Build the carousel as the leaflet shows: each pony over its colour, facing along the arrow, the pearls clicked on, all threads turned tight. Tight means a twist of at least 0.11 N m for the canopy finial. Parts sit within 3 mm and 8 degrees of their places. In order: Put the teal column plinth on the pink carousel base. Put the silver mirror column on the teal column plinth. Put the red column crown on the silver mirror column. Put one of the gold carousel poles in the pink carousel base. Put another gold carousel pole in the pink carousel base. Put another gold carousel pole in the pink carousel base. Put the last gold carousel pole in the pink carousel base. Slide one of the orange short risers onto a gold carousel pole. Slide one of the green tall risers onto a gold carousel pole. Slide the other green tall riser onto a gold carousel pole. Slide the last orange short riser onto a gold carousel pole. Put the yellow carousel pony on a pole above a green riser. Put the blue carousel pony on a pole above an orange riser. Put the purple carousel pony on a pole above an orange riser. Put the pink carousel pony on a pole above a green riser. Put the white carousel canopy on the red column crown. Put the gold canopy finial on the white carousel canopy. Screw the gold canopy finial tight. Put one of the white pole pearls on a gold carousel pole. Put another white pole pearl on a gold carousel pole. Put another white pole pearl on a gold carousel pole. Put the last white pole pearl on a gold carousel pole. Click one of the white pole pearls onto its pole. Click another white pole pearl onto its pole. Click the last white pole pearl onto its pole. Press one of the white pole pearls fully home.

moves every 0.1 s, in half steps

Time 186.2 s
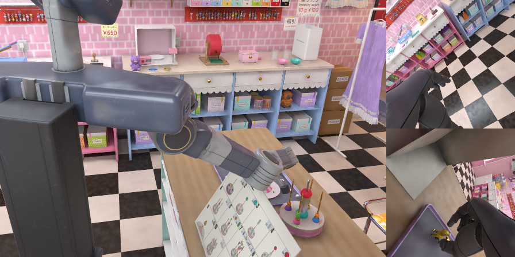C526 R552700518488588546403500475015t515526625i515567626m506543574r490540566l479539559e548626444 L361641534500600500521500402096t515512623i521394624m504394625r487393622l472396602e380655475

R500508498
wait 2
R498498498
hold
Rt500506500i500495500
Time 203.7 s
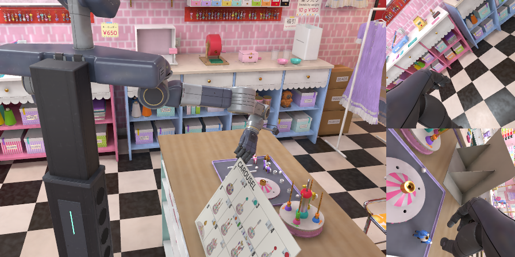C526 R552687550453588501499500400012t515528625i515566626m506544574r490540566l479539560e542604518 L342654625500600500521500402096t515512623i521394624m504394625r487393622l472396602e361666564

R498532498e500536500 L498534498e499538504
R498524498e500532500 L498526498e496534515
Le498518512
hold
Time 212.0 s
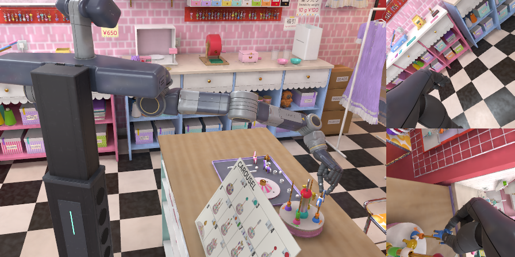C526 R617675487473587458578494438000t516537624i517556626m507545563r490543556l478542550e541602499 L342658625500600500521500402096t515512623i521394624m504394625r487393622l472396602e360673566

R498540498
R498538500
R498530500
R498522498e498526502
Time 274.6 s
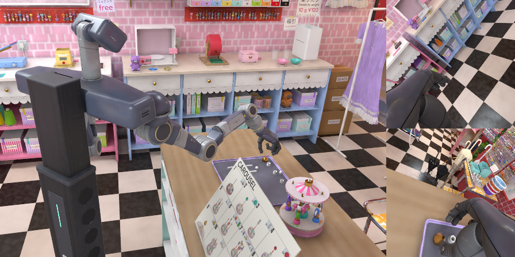C526 R591699596501600502599500486038t515521624i524573625m506575625r490540566l479539559e512665541 L389676645500600499484500401096t515512623i521394624m504394625r487393622l472396602e385691583

hold
Rm500501501
hold
hold
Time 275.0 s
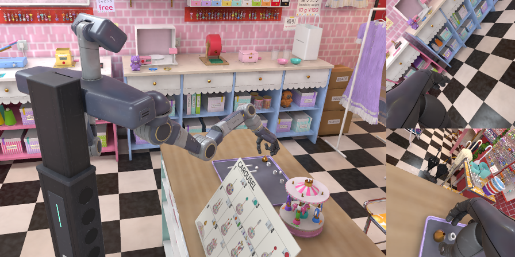C526 R590699596500600500599500487041t515519625i523575625m506575626r490540566l479539559e511665542 L389676645500600500484500401096t515512623i521394624m504394625r487393622l472396602e385691583

Re515494490
Re525492480
Re529490478
Re529490478
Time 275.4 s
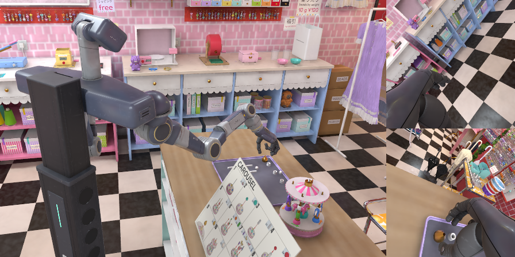C526 R590699596501600500599499487041t515519625i523575625m506575626r490540566l479539559e515664538 L389676645500600499484500401096t515512623i521394624m504394625r487393622l472396602e385690582

Re529486478
Re529484478
Re529480480
Re528478482
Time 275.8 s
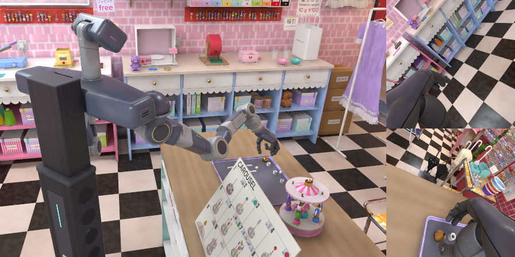C526 R590699596501600500599499487041t515519625i523575625m506575626r490540566l479539559e522661533 L389676645500600499484500401096t515512623i521394624m504394625r487393622l472396602e385691582

Re528474484
R498498498e528472484
Re524472486
Re523470489
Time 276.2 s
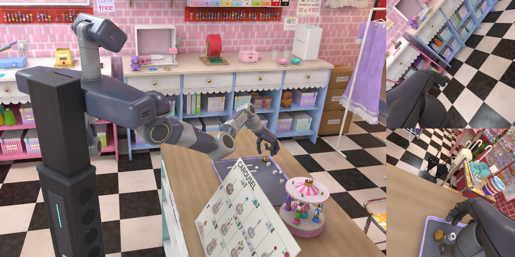C526 R590699596500600500599500487041t515519625i523575625m506575626r490540566l479539559e528655528 L389676645500600500484500401096t515512623i521394624m504394625r487393622l472396602e385690582

Re523466491
Re521464493
Re520464495
Re518462495
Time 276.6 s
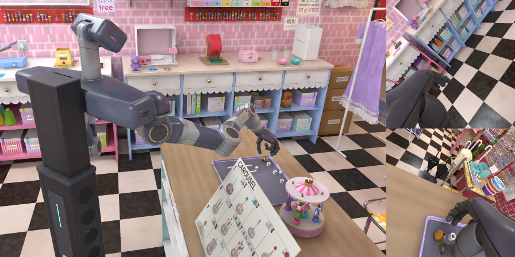C526 R590699596500600500599499487041t515519625i523575625m506575626r490540566l479539559e533648526 L389676645500600500484500401096t515512623i521394624m504394625r487393622l472396602e385691582

Re516460500
Re512460502
Re508468503
hold
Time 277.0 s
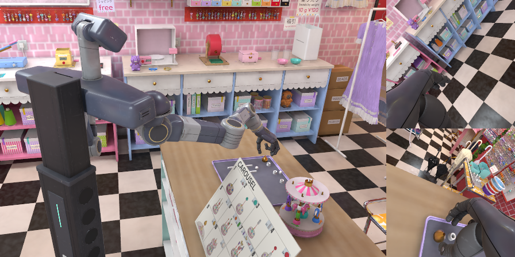C526 R590699596501600500599499487041t515519625i523575625m506575626r490540566l479539559e536640525 L389676645500600500484500401096t515512623i521394624m504394625r487393622l472396602e385690582

hold
R498498498
hold
R498500498
R498512498
R498528498
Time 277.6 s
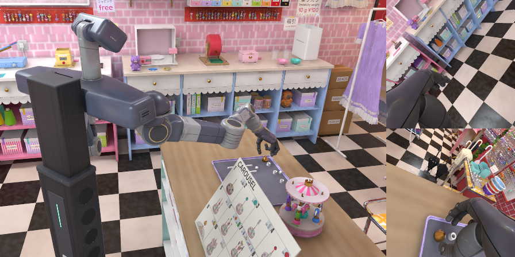C526 R590700596500600500599500487041t515519625i523575625m506575626r490540566l479539559e536640525 L389676645500600500484500401096t515512623i521394624m504394625r487393622l472396602e385691582

R498534498
R498530498
R498520498
R498514498
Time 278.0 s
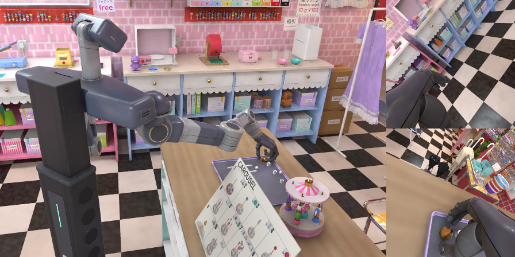C526 R590707596500600500599500487041t515519625i523575625m506575626r490540566l479539559e534643526 L389676645500600500484500401096t515512623i521394624m504394625r487393622l472396602e385691582

R498508498
hold
hold
Rt500503500i500498500m500497500
Rt500506500i500495500m500494500
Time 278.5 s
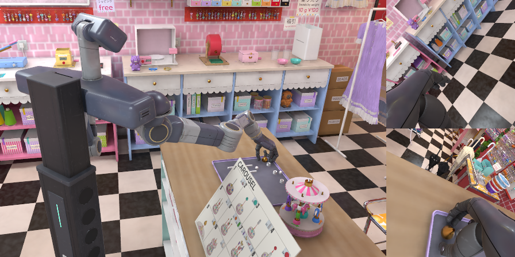C526 R590708596500600500599500487038t515520625i523574625m506573626r490540566l479539559e534644526 L389676645500600500484500401096t515512623i521394624m504394625r487393622l472396602e385691582

hold
Rt500505500i500495500m500494500
Rt500505500i500495500m500494500
Rt500505500i500495500m500494500
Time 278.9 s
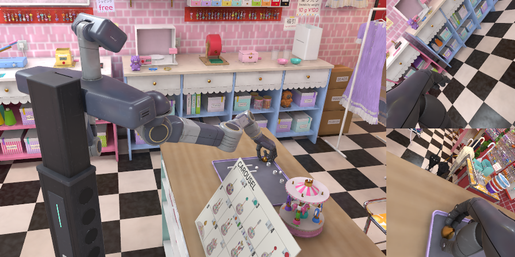C526 R590708596500600500599500487024t515527625i523567625m506565626r490540566l479539559e534644526 L389676645500600500484500401096t515512623i521394624m504394625r487393622l472396602e385691582

Rt500505500i500495500m500494500
Rt500500499i500495500m500499500
Ri500497500m500500499
Rt500507498i500499499m500496498r500500499
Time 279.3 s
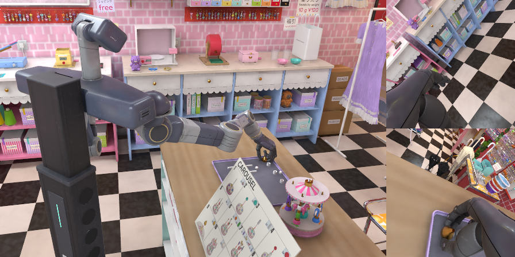C526 R590708596500600500599500487022t515526624i524563626m506564625r490540566l479539559e534644526 L389676645500600500484500401096t515512623i521394624m504394625r487393622l472396602e385691582

Rt501513498i500498499m500494498r500500497l500500498
Rt501512498
Rt500509498i499496499r500500497l500500497
Rt500509498r500500497
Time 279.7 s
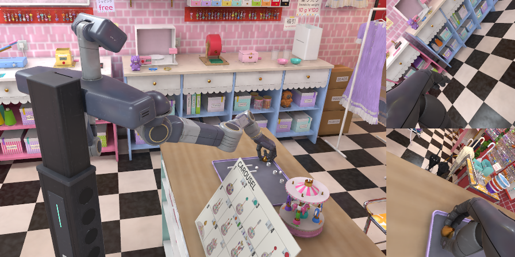C526 R590708596500600500599500487020t515529624i524564625m506563626r490540563l479539557e534644526 L389676645500600500484500401096t515512623i521394624m504394625r487393622l472396602e385691582

Rr500500497l501501498
Rm500494498r500500497l501501498
Rr500500497l500501498
Rt501510497l500500498
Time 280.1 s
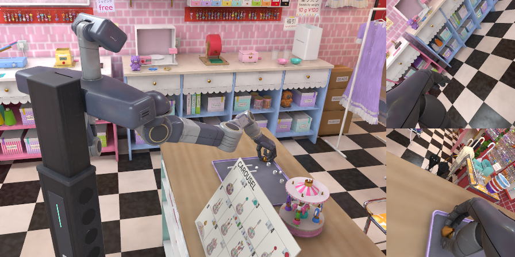C526 R590708596500600500599500487020t515529625i523564625m507563626r490540559l479540554e534644526 L389676645500600500484500401096t515512623i521394624m504394625r487393622l472396602e385691582

R500490498t501511497r500501497l500500498e497490507 L498492498e502492502
R500476498l500501498e497476507 L498478498e502478502
R498460498500500500500e499462506 L500462498e501464504
R496448499t500511497i500495498m499493497r499501499l500501499e499456504 L498450498e501456510
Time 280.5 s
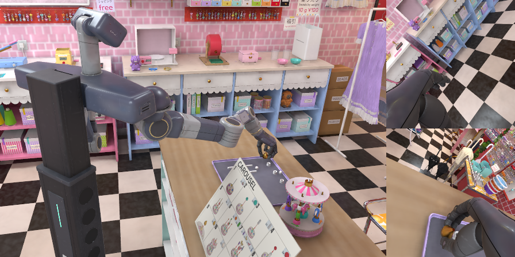C526 R590702596500600500599500487019t516529624i523564625m507563626r490541557l478541552e534639526 L389670645500600499484499401096t515512623i521394624m504394625r487393622l472396602e386686583

R498448498e499458504 L498450498e501454508
R498454498t500512497i499495499r500501499e499458504 L498454498e501456504
R498458498r500502499l500500499e499458504 L498458498e500458502
R498464498e497462507 L498466500e499464494
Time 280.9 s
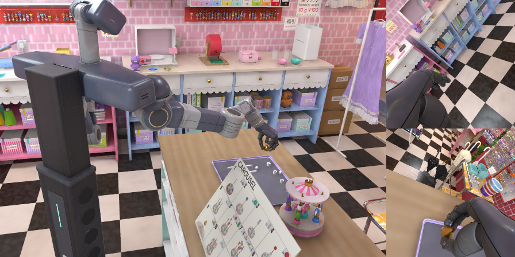C526 R590692596500600500599500487019t516529624i523564625m506563625r490543556l478542551e534629526 L389660645500600500484500401096t515512623i521394624m504394625r487393622l472396602e386676584

R498480498e495474509 L500482500e498474486
L500496498
hold
hold
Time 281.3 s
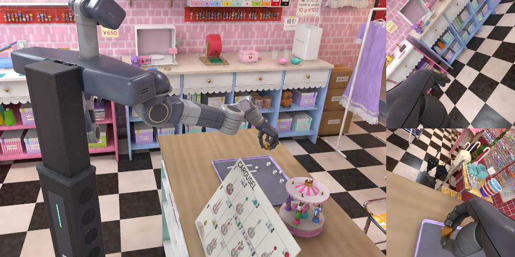C526 R590691596500600500599500487019t516529624i523564625m506563625r490543556l478542551e534626526 L389659645500600499484500401096t515512623i521394624m504394625r487393622l472396602e385673582

hold
R500480484500496500500
R501462465500492500500
R505456447500490500500
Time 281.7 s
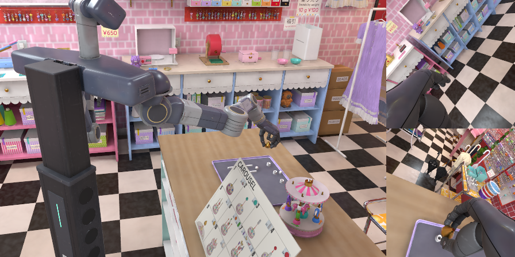C526 R591686591500600500600500491019t516529624i523564625m506563625r490543556l478542551e536625521 L389659645500600499484500401096t515512623i521394624m504394625r487393622l472396602e385673582

R506458432500484500500
R509456420500480500500
R510456412500480502500e511488395
R509458408500478502500e503486394
